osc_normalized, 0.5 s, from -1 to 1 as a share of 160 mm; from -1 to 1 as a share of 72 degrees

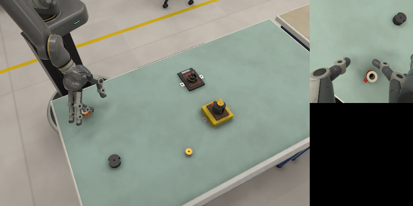R 535 -87 81, 45 13 -88, 28 -96 1, 59, tips 0 -42 176, 30 124 157, 0 40 179, -30 123 159. Base. Camera 1124 -275 912, -41 36 -84, 69 72 -3

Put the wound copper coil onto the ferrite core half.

[-0.202, -0.285, -0.105, 0.005, 0.002, -0.007, 0.23, 0.000, 0.000, 0.000, 0.000, 0.000, 0.000, 0.000, 0.000, 0.000, 0.000, 0.000, 0.000, 0.000, 0.000, 0.000]
